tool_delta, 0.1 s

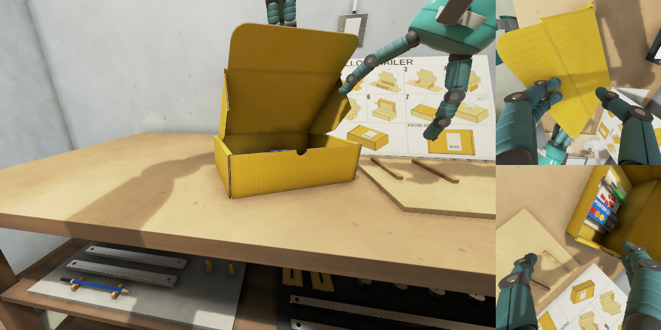R 229 16 326, -29 90 33, -68 -44 58, 126, tips 0 -73 146, 12 72 146, -12 75 146. L 58 -85 378, 14 99 -2, 14 0 99, 50, tips 0 35 146, 12 -34 147, -12 -32 146. Base. Head 10 20. Camera 158, 0 34 94, 100 0 0

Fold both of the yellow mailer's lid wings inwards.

R490504514492526529500i500500500m500495501 L500500501500500500501t500500500i500500500m500498501 B500500500
